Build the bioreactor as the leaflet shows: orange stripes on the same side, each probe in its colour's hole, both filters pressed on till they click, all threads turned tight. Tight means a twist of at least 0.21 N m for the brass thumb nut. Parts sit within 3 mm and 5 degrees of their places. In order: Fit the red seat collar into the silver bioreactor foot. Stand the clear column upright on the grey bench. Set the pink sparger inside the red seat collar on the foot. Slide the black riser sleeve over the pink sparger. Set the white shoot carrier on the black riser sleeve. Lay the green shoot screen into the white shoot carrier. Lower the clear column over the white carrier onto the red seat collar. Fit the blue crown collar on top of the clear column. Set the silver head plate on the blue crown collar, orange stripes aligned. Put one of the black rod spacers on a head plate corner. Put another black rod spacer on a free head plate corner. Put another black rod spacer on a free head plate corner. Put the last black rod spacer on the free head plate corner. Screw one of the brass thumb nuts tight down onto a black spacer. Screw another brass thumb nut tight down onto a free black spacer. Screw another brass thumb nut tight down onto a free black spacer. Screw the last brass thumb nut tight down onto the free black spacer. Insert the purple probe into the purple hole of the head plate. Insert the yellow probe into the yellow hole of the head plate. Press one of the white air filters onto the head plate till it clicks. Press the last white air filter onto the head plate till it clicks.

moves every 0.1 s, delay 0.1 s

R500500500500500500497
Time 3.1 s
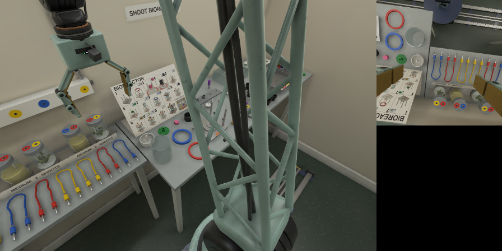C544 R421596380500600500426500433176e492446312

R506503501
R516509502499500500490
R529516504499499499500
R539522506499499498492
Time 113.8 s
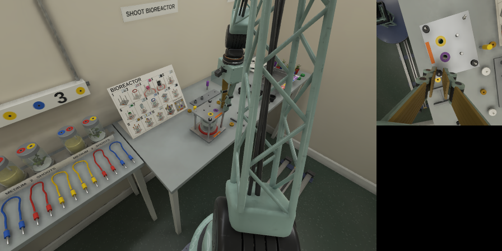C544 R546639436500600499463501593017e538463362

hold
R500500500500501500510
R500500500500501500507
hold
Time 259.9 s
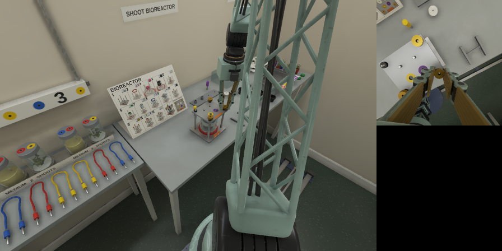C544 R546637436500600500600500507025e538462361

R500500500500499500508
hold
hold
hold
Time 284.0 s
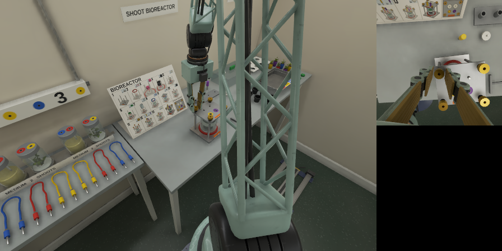C544 R507637432500600500581500558034e518461358

R500500500500460500500
R500500500500460500500
R500500500500460500500
R500500500500460500500
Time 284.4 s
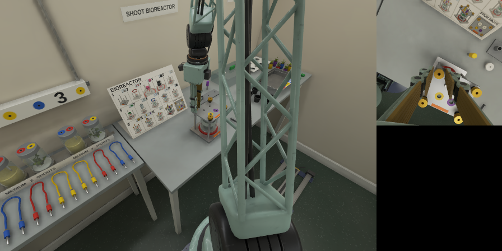C544 R507637432500600500534500594034e518460358

R500500500500460500500
R500500500500460500500
R500500500500460500500
R500500500500460500500
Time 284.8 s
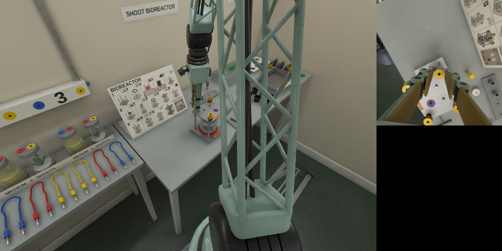C544 R507637432500600500474500597034e518460358

R500500500500461500500
R500500500500461500500
R500500500500460500500
R500500500500460500500
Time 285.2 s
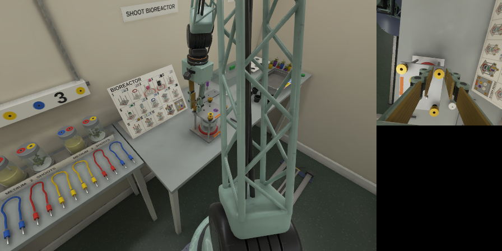C544 R507637432500600500424500565034e518460358

R500500500500460500500
R500500500500460500500
R500500500500460500500
R500500501500460499500
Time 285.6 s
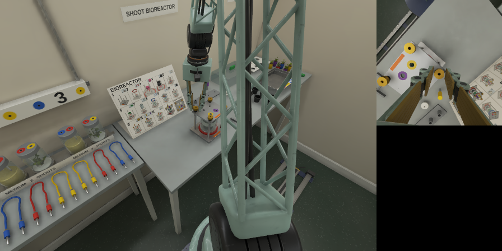C544 R507637432500600500401500510034e518460358

R500500500500460499500
R500500500500460500500
R500500500500460500500
R500500500500460500500
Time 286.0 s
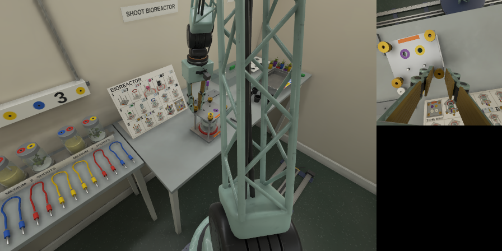C544 R507637432500600500412500452034e518460358

R500500500500460500500
R500500500500460500500
R500500500500460500500
R500500500500461500500
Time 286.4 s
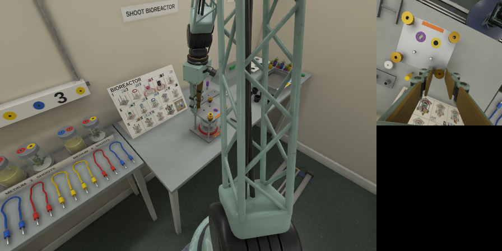C544 R507637432500600500455500411034e518460358

R500500500500460500500
R500500500500460500500
R500500500500460499500
R500499500500460499500
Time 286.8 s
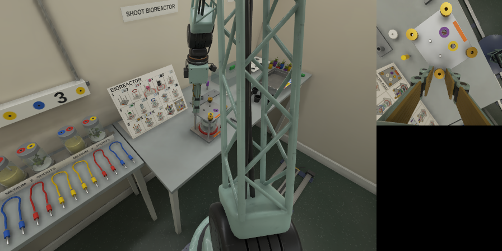C544 R507637432500600500514500401034e518460358

R499500500500460500500
R500500500500461500500
R501500500500461500500
R500500500500460500500
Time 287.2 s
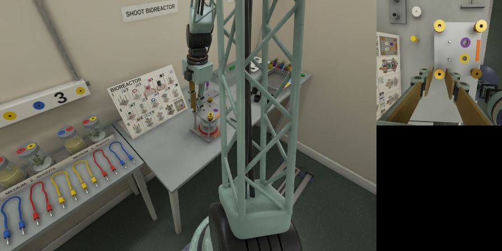C544 R507637432500600500567500426034e518460358

R500500500500469500500
R500500500500485500500
hold
hold
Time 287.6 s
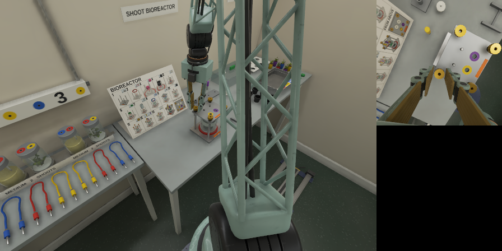C544 R507637432500600500589500455034e518460358

R500500500500500500489
hold
hold
hold
hold
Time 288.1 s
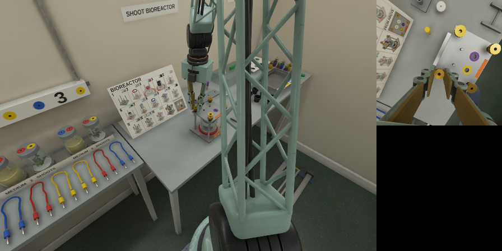C544 R507637432500600500589500455025e518460358

hold
R500500500500509500500
R500500500500526500500
R500500500500537500500
R500500500500540500500
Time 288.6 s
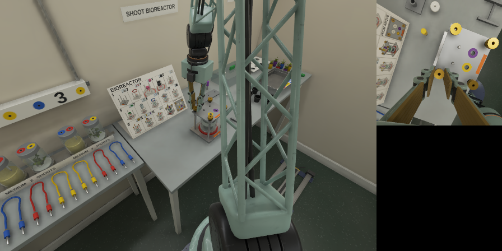C544 R507637432500600500580500440025e518460358

R500500500500540500500
R500500500500540500500
R500500500500540500500
R500500500500540500500
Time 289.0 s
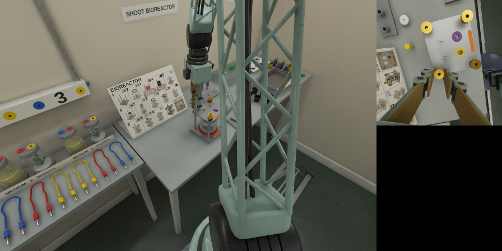C544 R507637432500600500532500405025e518460358

R500500500500540500500
R500500500500540500500
R500500500500540500500
R500500500500540500500
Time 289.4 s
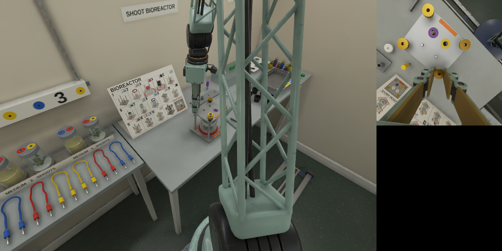C544 R508637432500600500473500404025e518460358

R500500500500540500500
R500500500500540500500
R500500501500540500500
R500500501501540500500
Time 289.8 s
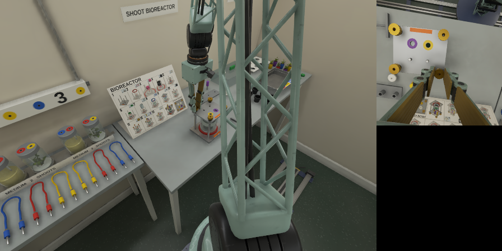C544 R508637432500600500423500436025e518460358

R500500501501540500500
R500500501500540500500
R500500501500540500500
R500500501500540500500
